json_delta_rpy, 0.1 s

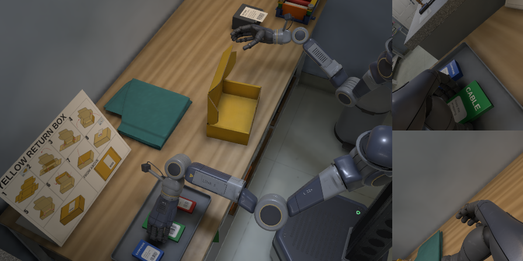R 646 -271 991, 57 80 -18, 81 -58 0, 75, tips 15 2 125, 21 92 126, 4 91 125, -12 92 122, -27 90 109. L 598 498 819, 0 3 -100, -1 -100 -3, 57, tips 15 -6 124, 21 -78 125, 4 -77 126, -13 -76 121, -28 -90 109. Base. Camera 250 909 2008, 28 -54 -79, -90 -44 -1

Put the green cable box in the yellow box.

{"left": {"grip": 0.56, "index": {"index_x": 0.0, "index_y": 2.2, "index_z": 0.0}}}
